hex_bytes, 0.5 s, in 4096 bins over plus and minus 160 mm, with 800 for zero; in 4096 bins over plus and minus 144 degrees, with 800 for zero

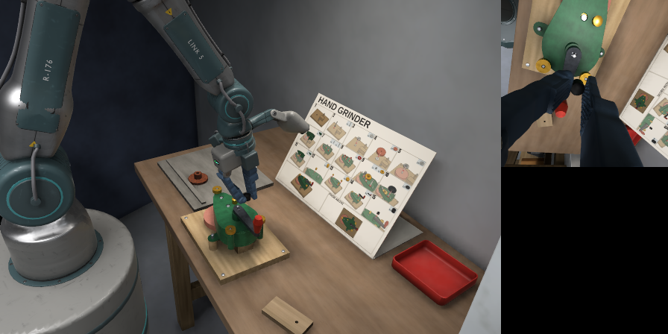R 2 577 796, 16 98 9, 82 -18 54, 16. Base. Camera 759, 0 54 84, 100 -1 0

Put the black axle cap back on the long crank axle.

88C7B48657FD8027FAE41800800800
